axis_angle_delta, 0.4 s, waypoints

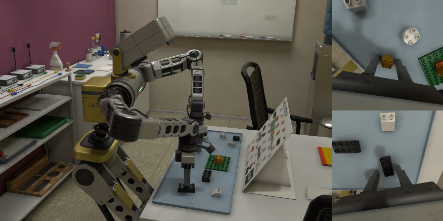R 340 -279 54, 0 0 -100, 9 -100 0, 46. L 354 79 19, 0 0 -100, 61 -79 0, 47. Base. Camera 411 -1484 742, -12 94 -33, 99 13 1

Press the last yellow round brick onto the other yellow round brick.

left position: 0.1 -0.1 0.5; rotation: 0.00 -0.02 1.00 0.5; gripper: 2.0
base: 0.0 0.0 0.0
